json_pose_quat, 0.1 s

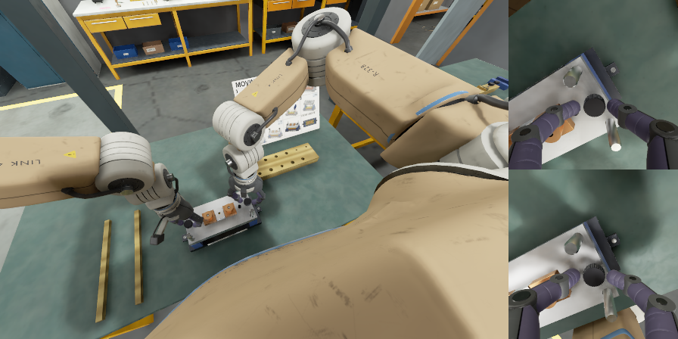R 291 -147 116, 0 0 -100, -63 -78 0, 29, tips 0 -23 146, 0 23 146. L 322 43 117, 0 1 -100, 63 78 1, 29, tips 0 23 146, 0 -22 147. Base. Head -32 55. Camera 78 -39 633, 48 -30 -82, -53 -85 0
{"right": {"position": [0.291, -0.147, 0.116], "rotation": [0.000, -0.943, 0.333, 0.002], "gripper": 0.029, "thumb": [0.000, -0.023, 0.146], "index": [0.000, 0.023, 0.146]}, "left": {"position": [0.322, 0.043, 0.117], "rotation": [0.001, 0.332, 0.943, 0.004], "gripper": 0.029, "thumb": [0.000, 0.023, 0.146], "index": [0.000, -0.022, 0.147]}, "base": [0.000, 0.000, 0.000], "head": [-0.561, 0.959]}

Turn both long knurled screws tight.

{"right": {"position": [0.291, -0.146, 0.115], "rotation": [0.000, -0.992, 0.125, 0.003], "gripper": 0.030, "thumb": [0.000, -0.024, 0.146]}, "left": {"position": [0.323, 0.043, 0.117], "rotation": [0.000, 0.124, 0.992, 0.004], "gripper": 0.030, "thumb": [0.000, 0.024, 0.146], "index": [0.000, -0.023, 0.147]}}
